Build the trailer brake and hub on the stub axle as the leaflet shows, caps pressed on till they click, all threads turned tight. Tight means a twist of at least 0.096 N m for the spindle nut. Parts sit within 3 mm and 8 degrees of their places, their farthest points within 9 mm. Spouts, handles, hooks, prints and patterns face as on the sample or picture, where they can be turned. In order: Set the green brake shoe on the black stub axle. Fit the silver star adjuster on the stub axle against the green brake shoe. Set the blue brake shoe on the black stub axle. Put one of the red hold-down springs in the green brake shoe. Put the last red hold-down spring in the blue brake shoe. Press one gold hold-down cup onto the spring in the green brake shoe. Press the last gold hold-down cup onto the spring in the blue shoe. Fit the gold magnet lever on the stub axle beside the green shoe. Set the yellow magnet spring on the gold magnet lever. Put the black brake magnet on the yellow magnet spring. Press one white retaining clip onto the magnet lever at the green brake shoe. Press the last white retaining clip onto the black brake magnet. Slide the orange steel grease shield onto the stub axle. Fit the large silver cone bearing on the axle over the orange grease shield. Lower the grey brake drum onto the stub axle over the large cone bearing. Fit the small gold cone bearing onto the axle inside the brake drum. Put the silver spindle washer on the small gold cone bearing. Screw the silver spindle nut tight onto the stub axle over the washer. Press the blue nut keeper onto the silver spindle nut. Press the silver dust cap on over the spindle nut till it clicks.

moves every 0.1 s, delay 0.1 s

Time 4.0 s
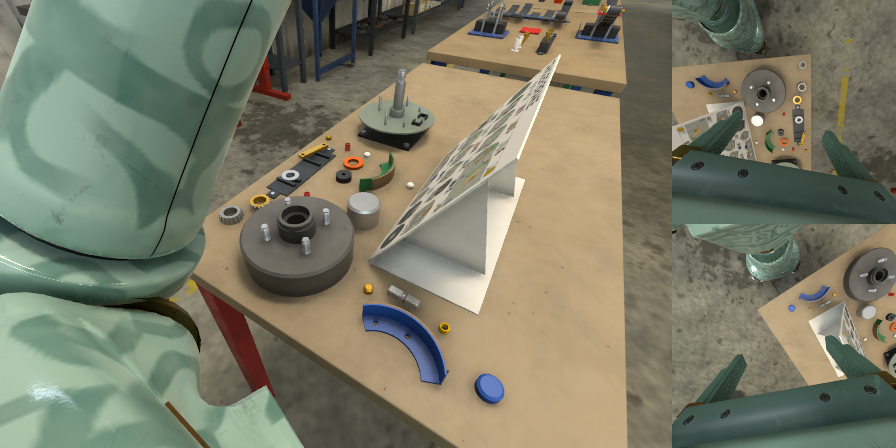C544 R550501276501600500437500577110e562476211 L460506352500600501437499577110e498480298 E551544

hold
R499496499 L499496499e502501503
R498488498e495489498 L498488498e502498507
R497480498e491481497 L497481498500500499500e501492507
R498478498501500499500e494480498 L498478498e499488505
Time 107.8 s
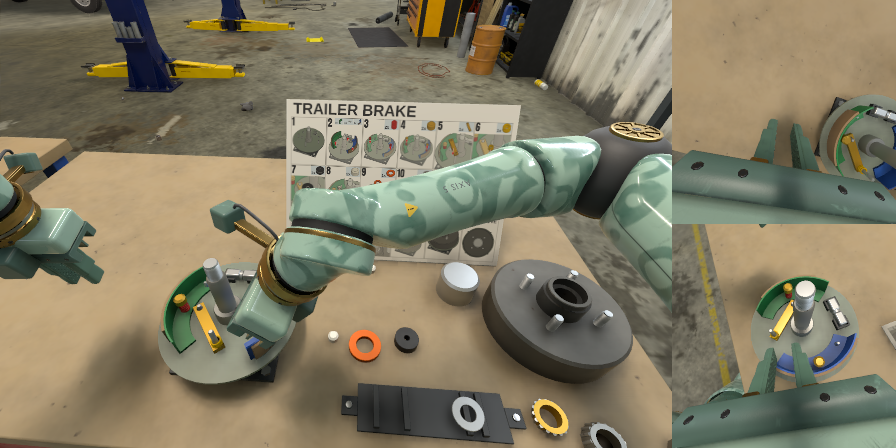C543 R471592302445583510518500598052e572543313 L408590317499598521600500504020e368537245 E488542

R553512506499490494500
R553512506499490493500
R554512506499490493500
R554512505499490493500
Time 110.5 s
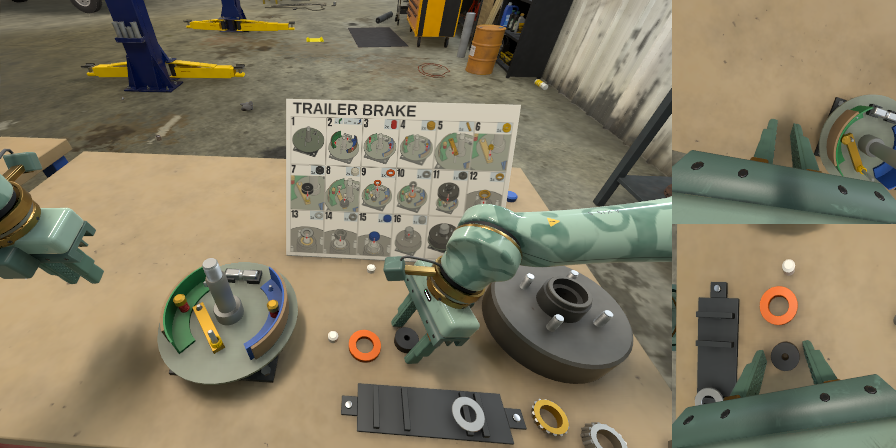C543 R523618309466594494481500598051e609546295 L408590317499598521600500504020e369537245 E488542

hold
hold
hold
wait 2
R500492499500501500500
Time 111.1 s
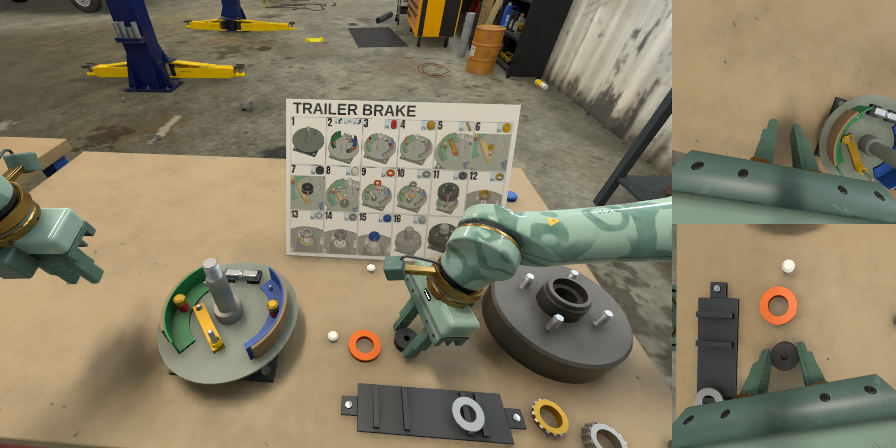C543 R523617309467594494481500598035e609546295 L408590317499598521600500504020e368537245 E488542

R498482499500503500500
R491473499500508500500
R482467498500514500500
R469469497500517500500e480486517
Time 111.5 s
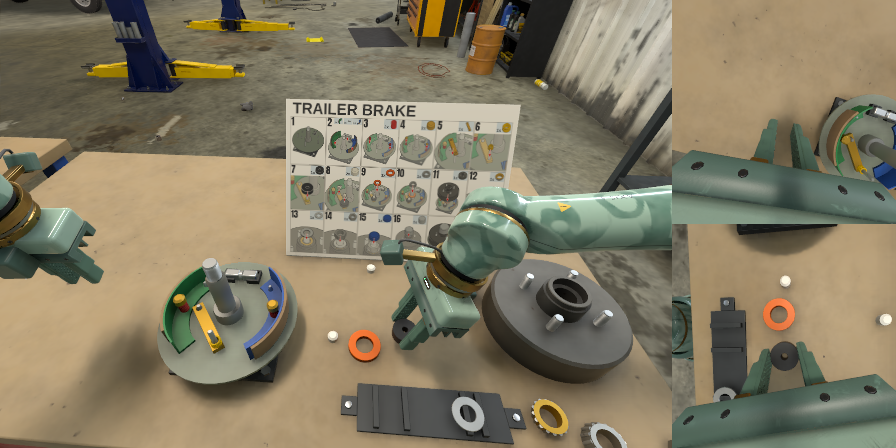C543 R519607308466594498493500600035e608542296 L408590317499598521600500504020e368537245 E488542

R460474496500518500500
R455480495501518500500
R453484495501519500500
R453487495500519500500
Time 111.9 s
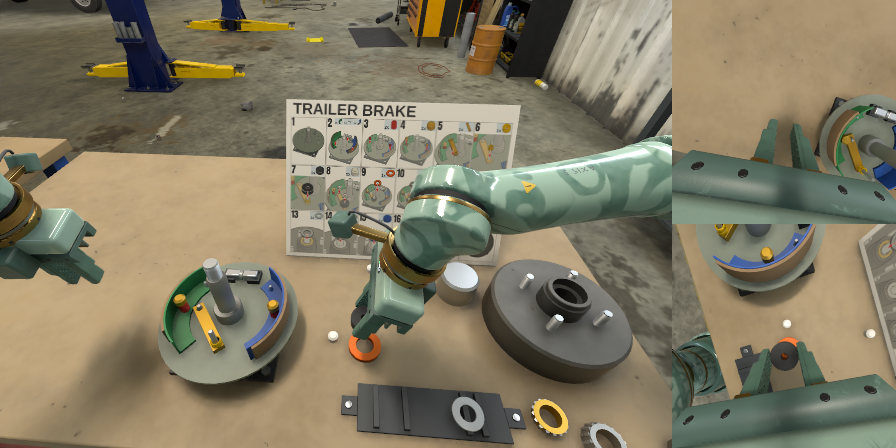C543 R500598306467594507521500598035e590538308 L408590317499598521600500504020e369537245 E488542

R453487495500519500500
R452487495501519500500
R452487495501519501500
R452488495501519501500
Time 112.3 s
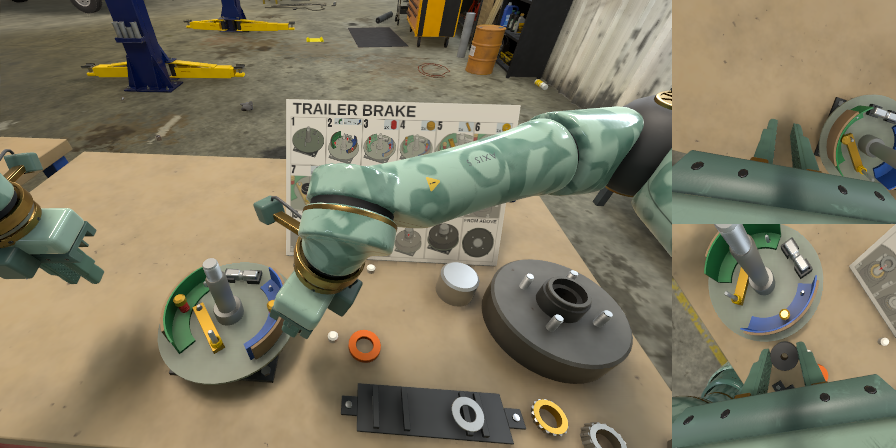C543 R481593304470594515545500589035e571536313 L408590317499598521600500504020e369537245 E488542

R453489495501519500500
R455492494501518500500
R459496495501516501500
R471502497500512501500
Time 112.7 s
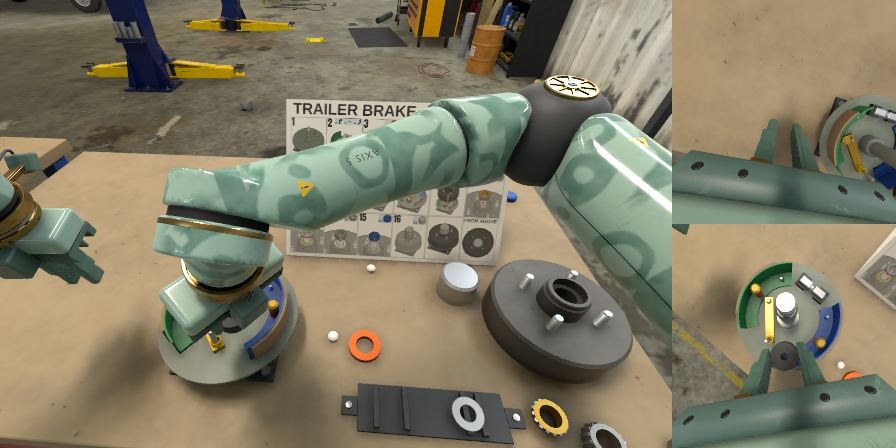C543 R458589301477594524570499571035e540533312 L408590317499598521600500504020e369537245 E488542

R485506498500508501500
R495505500
hold
hold
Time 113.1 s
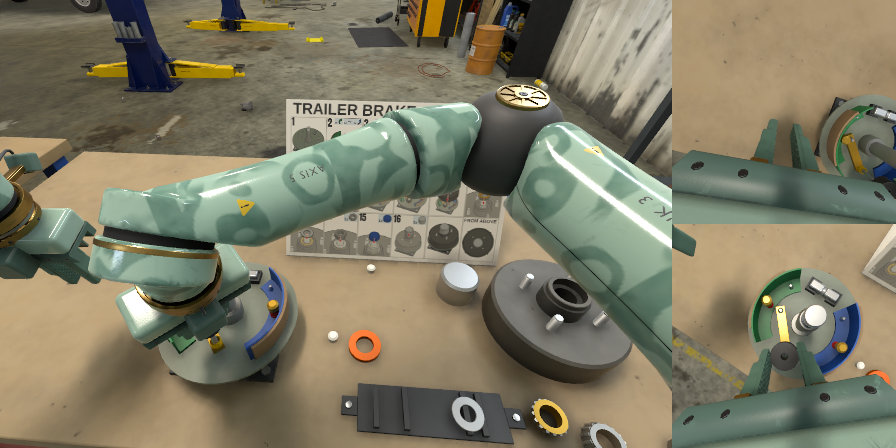C543 R454591301478594526575500566035e535534311 L408590317499598521600500504020e369537245 E488542

hold
R500499499
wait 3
R501504499
R501508499
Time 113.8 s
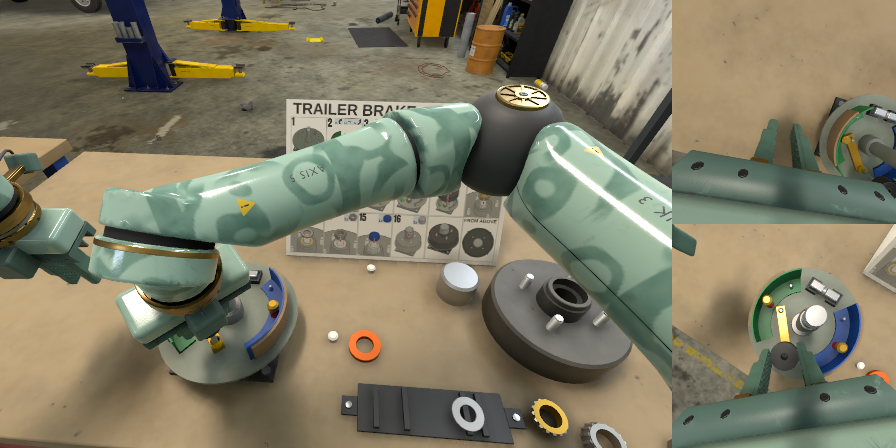C543 R454592300478594526575500566035e535535311 L408590317499598521600500504020e369537245 E488542

R500509499
R500508499
R500510499
R501513499
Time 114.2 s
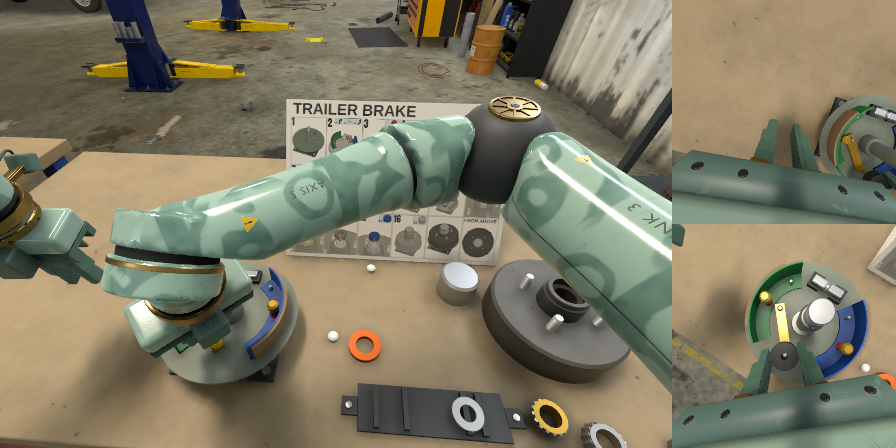C543 R454596300478594525575500566035e534537311 L408590317499598521600500504020e369537245 E488542

R501512500
R500508500
R500504499
hold
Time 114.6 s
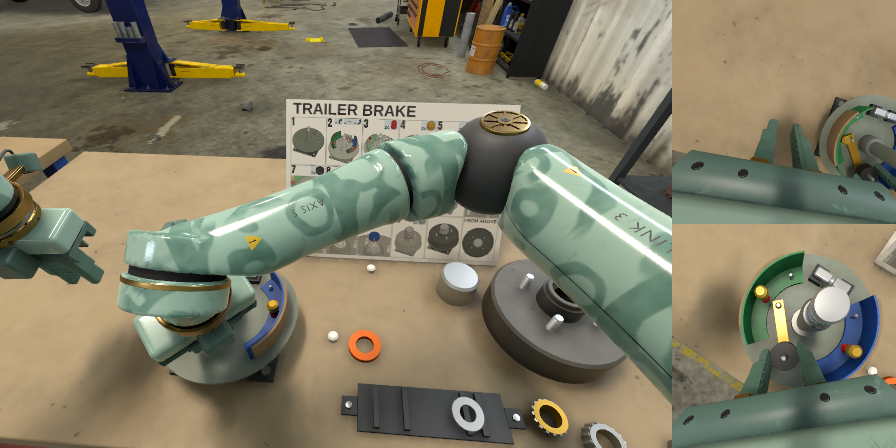C543 R454600300477594526575500566035e534540311 L408590317499598521600500504020e369537245 E488542

hold
hold
R500501500500500499510
R500499500500500499507 L501499500
R500492500 L506500503500503500500
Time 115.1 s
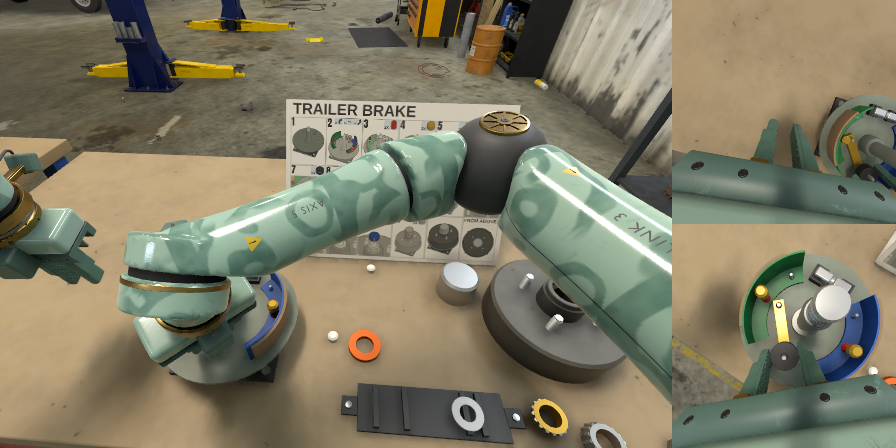C543 R454600300478594526575500566045e534540311 L408590317499598521600500504020e369537245 E488542

R502484499 L513500506500506500500
R512476500 L522500510500511500500
R522470502 L530500514500515500500
R533469503 L535500515500517500500
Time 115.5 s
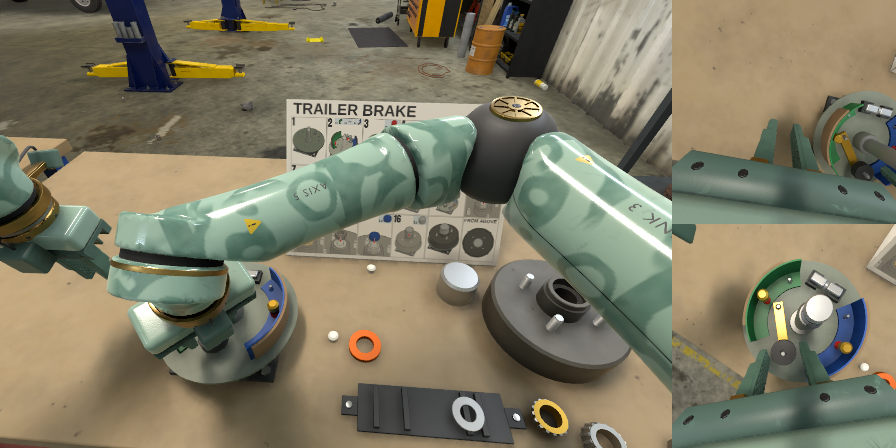C543 R457592301478594526575499566042e539533312 L415590320502598521600500491020e373537252 E488542

R540471503 L538500515500519500500
R544473503 L539500513500519500500
R545474503 L540500511500519500511
R545475503500500500500 L540500509500519500500
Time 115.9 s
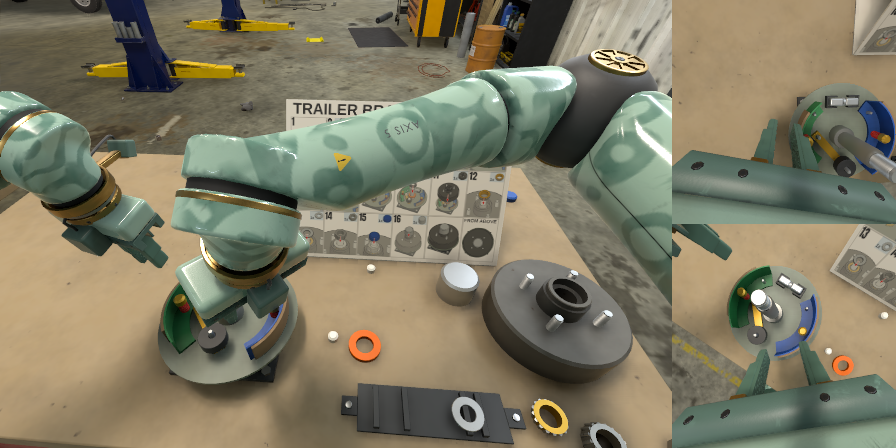C543 R475580302478594526575500566042e558526313 L432590327508598519593500464023e381537264 E488542

R545475503 L541500506500519500500
R546475503499500500500 L541501503500519501500
R545475503 L541501499500519501500
R545476503500499499500 L541500495500518500500
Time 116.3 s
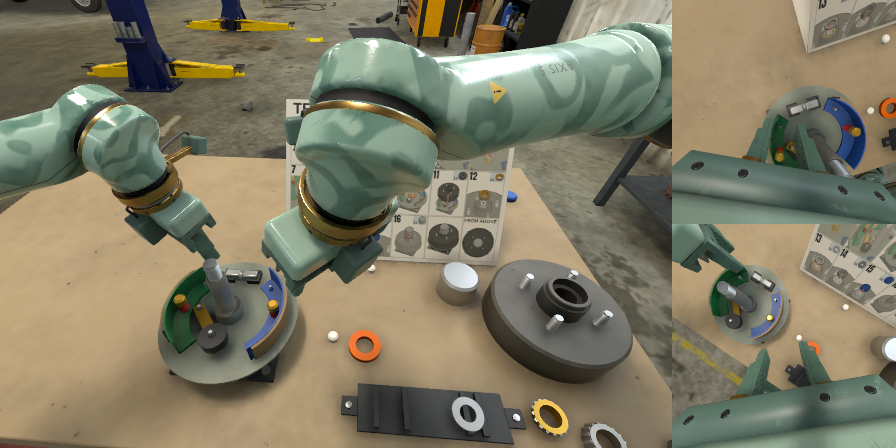C543 R495569304477594526575500566042e580521309 L450591330512598515578500438031e392536273 E488542

R545476503 L540500491500518500500
R546476503 L539500487500519500500
R546477503499500500500 L538500483500519500500
R543480503 L536500481500519500500
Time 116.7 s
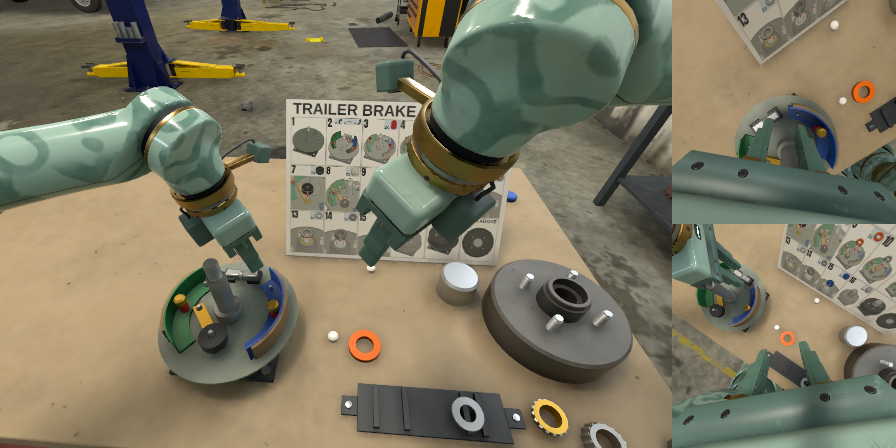C543 R512560306477594526574499567042e596520301 L466591326515598512560500420031e399536278 E488542

R539485502 L535502480500519500500
R528494502 L535506479500518500500
R517502501 L534511480499518500500
R508504501 L530519482499519500500
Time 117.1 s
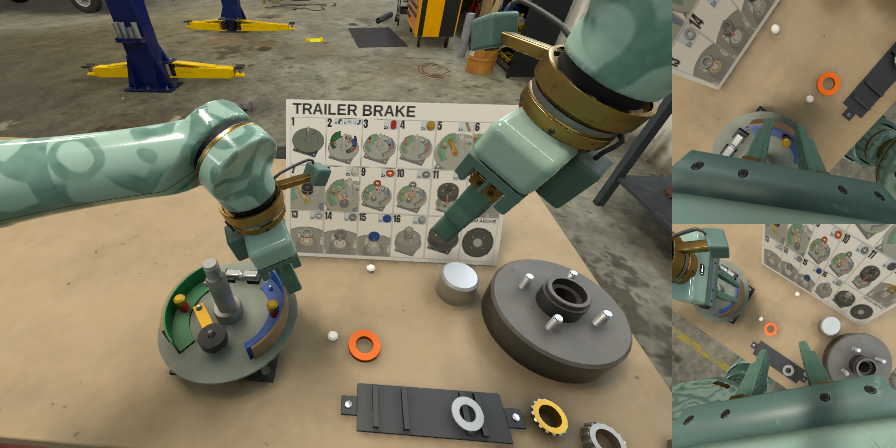C543 R528554307477594526574500567042e611522290 L482593318517598507535501406031e408536283 E488542

L525526485500519500500
L517530489500518500500
R500499499 L511531493500516500500
L505525497500512500500
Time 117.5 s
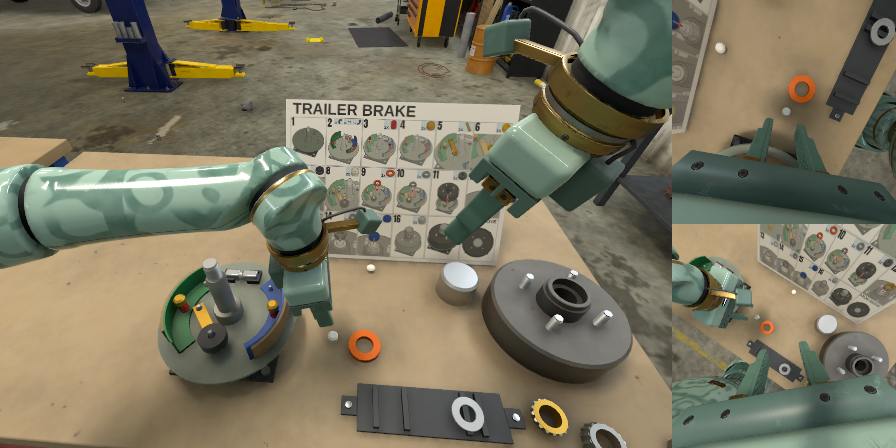C543 R530555308477594526574500567042e613523288 L493604312518598501506500400031e416542286 E488542

L502516499500508500500
L500507499
hold
hold
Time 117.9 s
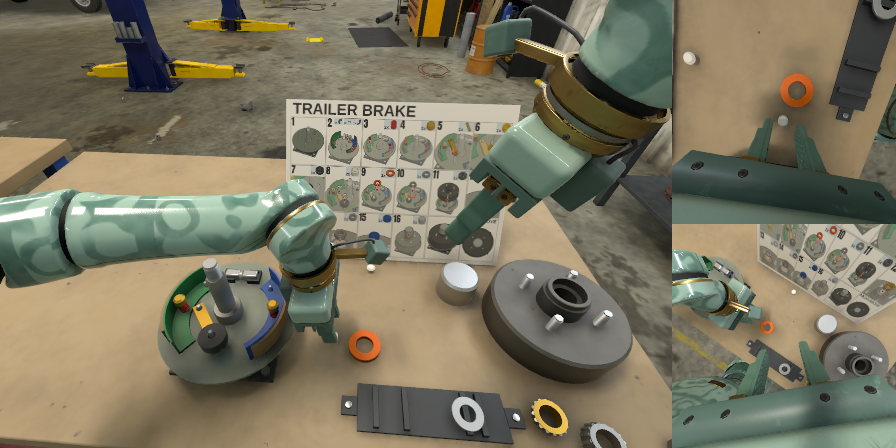C543 R531555307477594526574500567042e613523288 L495612311517598498493500400031e419546286 E488542

hold
L500500500
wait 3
L502503500
L504508500
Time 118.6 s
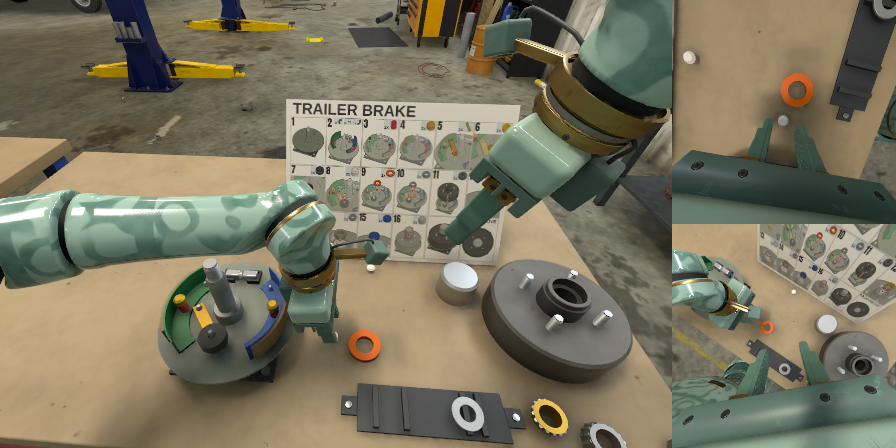C543 R530555307477594526574500567042e613523288 L495612311517598499494500400031e418546286 E488542

L504512499
L502514499
L501512500
L501509500
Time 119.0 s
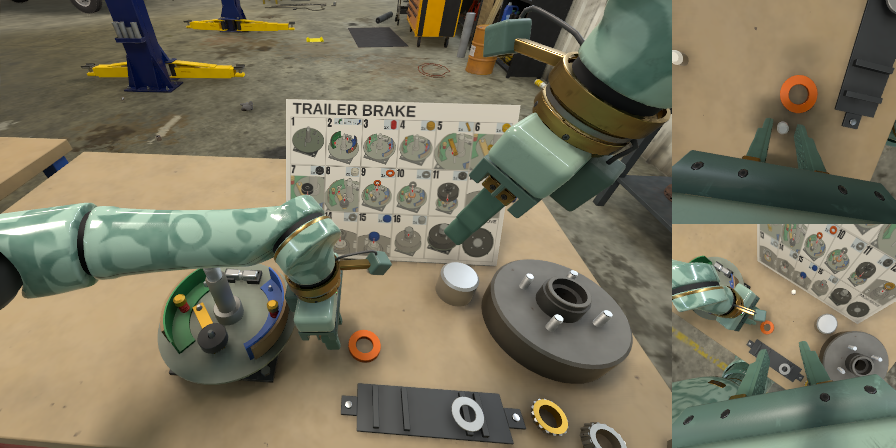C543 R530555307477594526574500567042e613523288 L496618311517598499494500400031e420549287 E488542

L500505499
hold
L500500500
L500500500501500500476
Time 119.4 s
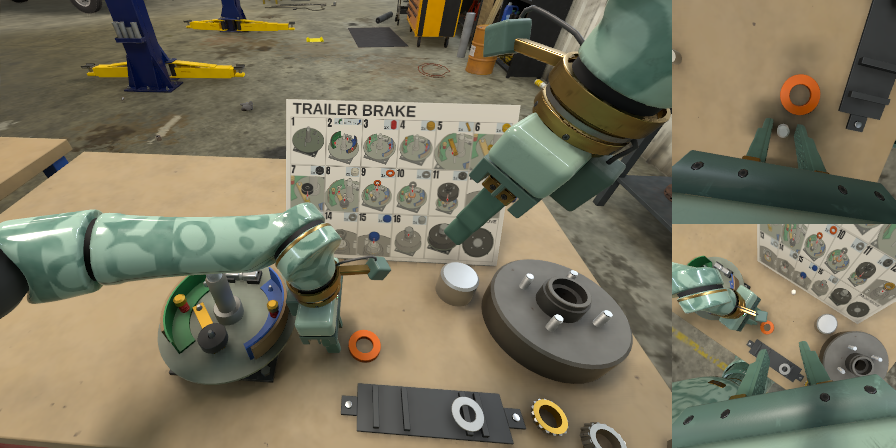C543 R530555307477594526574500567042e613523288 L496620311517598499494500400031e421551287 E488542

hold
hold
hold
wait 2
L500491499
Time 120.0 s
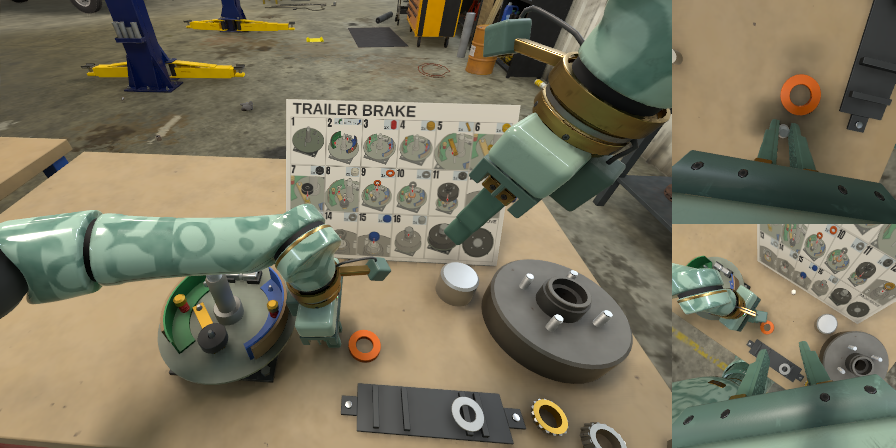C543 R530555307477594526574500567042e613523288 L496620311517598499494501400015e420551286 E488542

L499482500500499500500
L496470504500497500500
L492460509499494500500
L484461518499492500500
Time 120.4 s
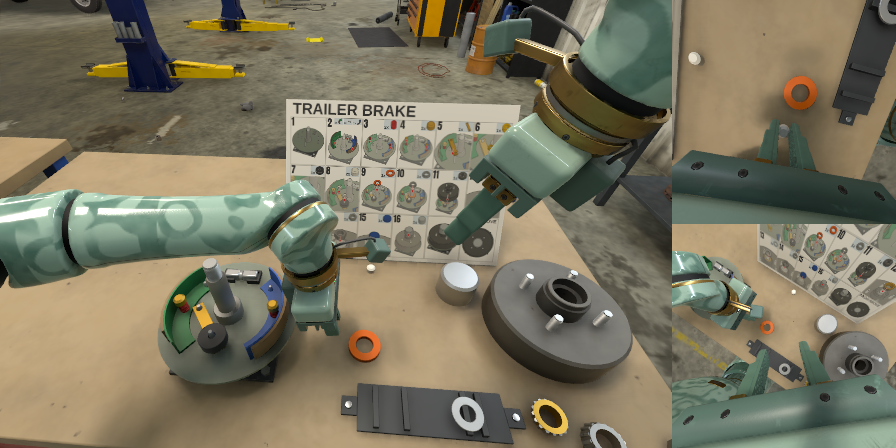C543 R530555307477594526574500567042e613523288 L494607313518598500499500400015e418543286 E488542

L477466528500492500500
L471476536500492500500
L467486539500492500500
L465492539500491500500
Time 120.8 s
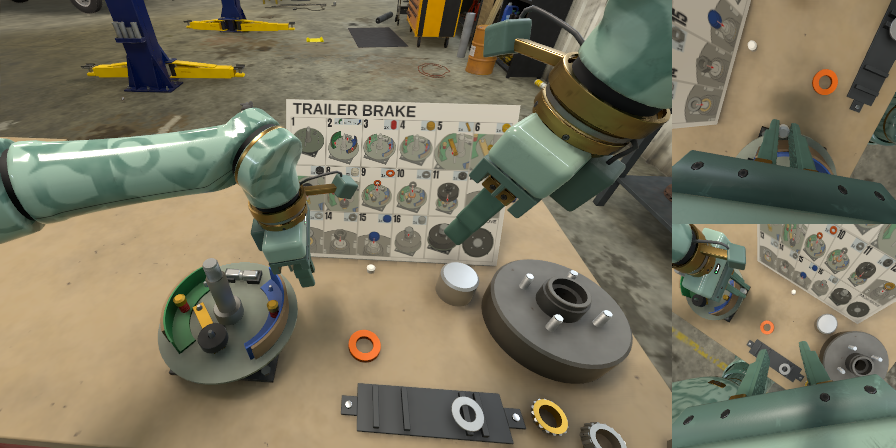C543 R530555307477594526574500567042e613523288 L482596328518598502511500401015e413537285 E488542

L462494537501491501500
L459493529501492501500
L456491518501492500500
L457491496500492500500
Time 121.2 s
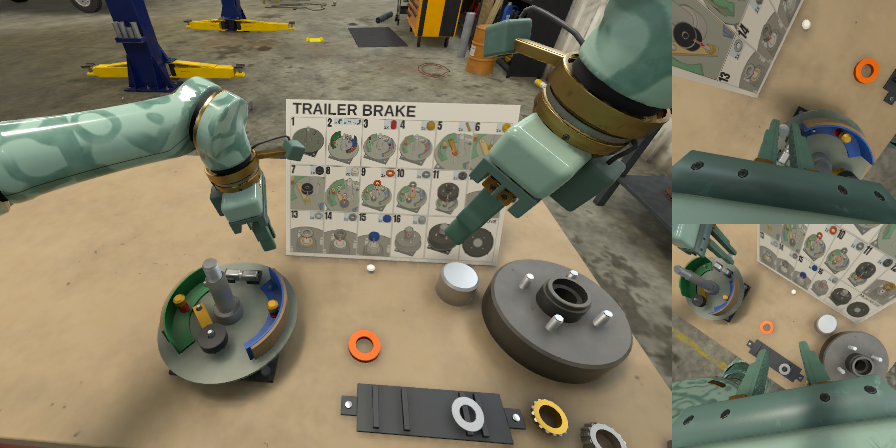C543 R530555307477594526574500567042e613523288 L466593340517598504522500403015e410535284 E488542

L462493475500492500500
L470495461500492500500
L476498454500492500500
L481508456499492500500
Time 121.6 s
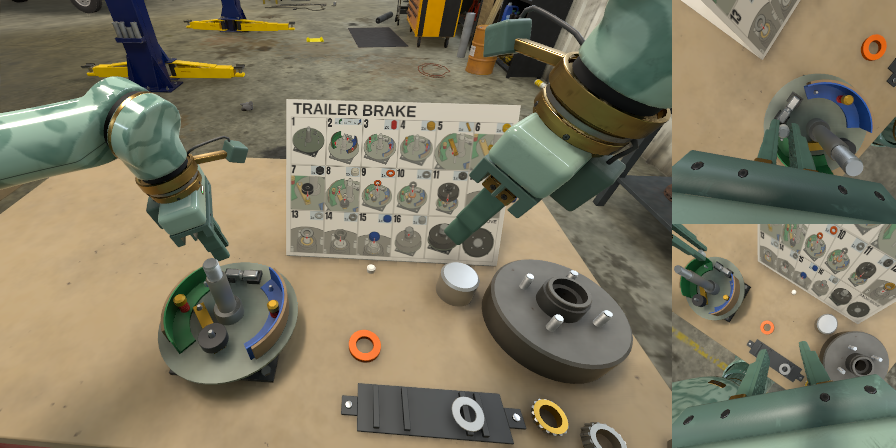C543 R531555307477594526574500567042e613523288 L451591328517598507535501406015e394533274 E488542

L484518463499493500500
L491521477499495500500
L497518490499497500500
L500510497
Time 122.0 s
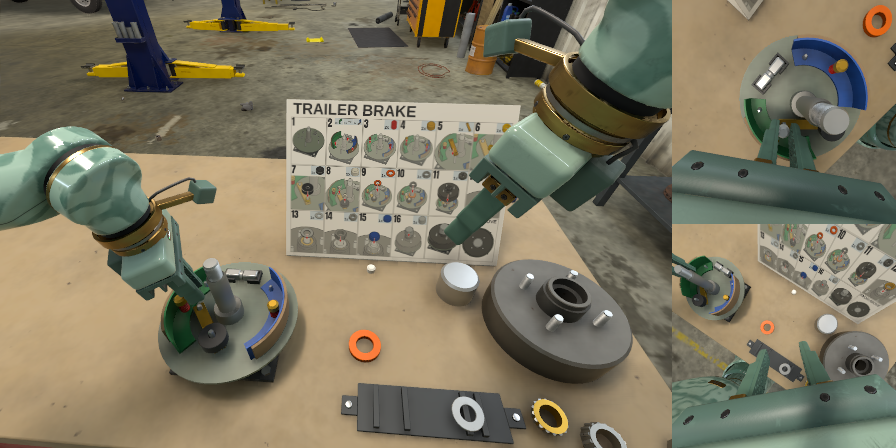C543 R531555307477594526574500567042e613523288 L445598315516598508543500410015e382537264 E488542

hold
hold
L500500499
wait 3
L501503500
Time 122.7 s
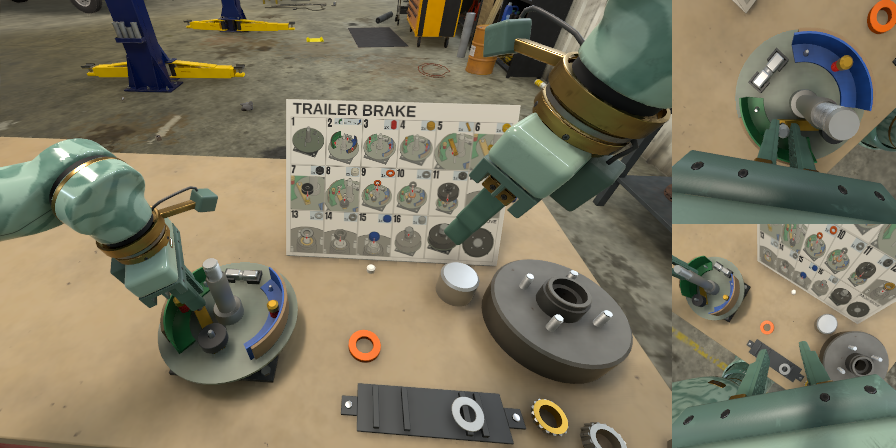C543 R530555307477594526574500567042e613523288 L445600315516598508544500410015e381538264 E488542

L501508500
L501510500
L500508500
L500509499
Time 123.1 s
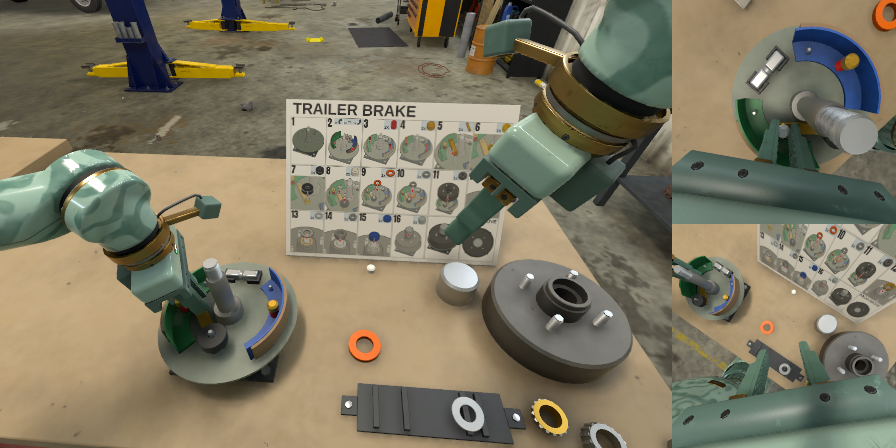C543 R531555307477594526574500567042e613523288 L445604315516598508544500410015e382540264 E488542

L501510499
L501512500
L501515500
L501516500499500500500
